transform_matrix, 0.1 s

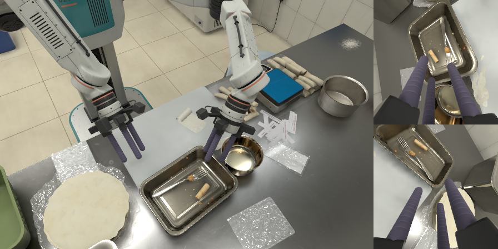R 679 -91 136, 70 8 -71, 70 8 71, 56. L 796 104 121, 21 -56 -80, -95 7 -30, 49. Camera 1086 -182 797, -50 33 -80, 54 84 1
right matrix: -0.109 0.703 0.703 0.679 0.994 0.077 0.077 -0.091 0.000 0.707 -0.708 0.136; gripper: 0.056
left matrix: -0.224 -0.951 0.212 0.796 -0.824 0.069 -0.562 0.104 0.520 -0.301 -0.799 0.121; gripper: 0.049

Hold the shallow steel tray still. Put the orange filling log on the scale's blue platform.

right matrix: -0.108 0.703 0.703 0.688 0.994 0.077 0.076 -0.073 0.000 0.707 -0.707 0.111; gripper: 0.044
left matrix: -0.224 -0.951 0.211 0.818 -0.824 0.070 -0.562 0.081 0.520 -0.300 -0.800 0.102
